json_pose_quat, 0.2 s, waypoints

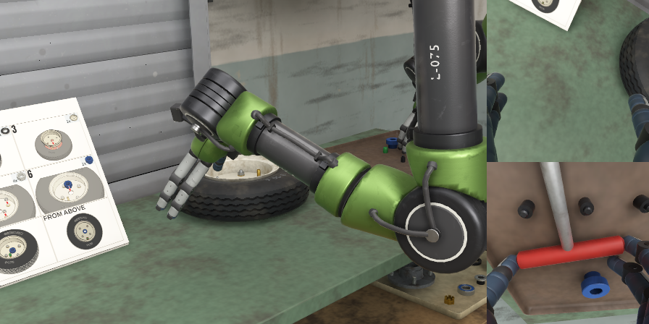R 646 -622 23, 28 1 -96, 5 100 2, 99, tips 0 -60 145, 12 63 146, -12 50 147. L 509 219 152, 59 0 -81, 28 -94 20, 126, tips 0 76 145, 12 -74 147, -12 -74 146. Base. Camera -344 849 505, 72 -63 -29, -66 -75 -4
{"right": {"position": [0.646, -0.622, 0.023], "rotation": [0.139, 0.024, 0.990, 0.009], "gripper": 0.099, "thumb": [0.000, -0.060, 0.145], "index": [0.012, 0.063, 0.146], "middle": [-0.012, 0.050, 0.147]}, "left": {"position": [0.509, 0.219, 0.152], "rotation": [0.052, 0.937, 0.165, 0.303], "gripper": 0.126, "thumb": [0.000, 0.076, 0.145], "index": [0.012, -0.074, 0.147], "middle": [-0.012, -0.074, 0.146]}, "base": [0.000, 0.000, 0.000]}

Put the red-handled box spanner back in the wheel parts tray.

{"right": {"position": [0.646, -0.622, 0.022], "gripper": 0.103, "thumb": [0.000, -0.062, 0.145], "index": [0.012, 0.064, 0.146], "middle": [-0.012, 0.055, 0.147]}, "left": {"middle": [-0.012, -0.074, 0.147]}}
